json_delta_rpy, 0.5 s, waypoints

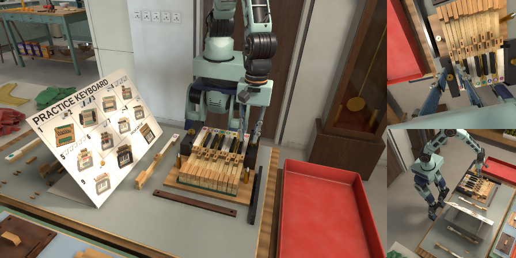R 469 230 137, 1 1 -100, 4 -100 -1, 29. Base. Camera 1150 294 579, -79 -30 -54, -35 94 0

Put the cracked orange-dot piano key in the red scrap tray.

{"arm": {"position": {"x": -89.2, "y": -38.7, "z": -24.0}, "rotation": {"roll": -0.2, "pitch": 0.3, "yaw": 0.0}}, "base": {"forward": -0.6, "left": -0.4, "turn_left": 0.0}}
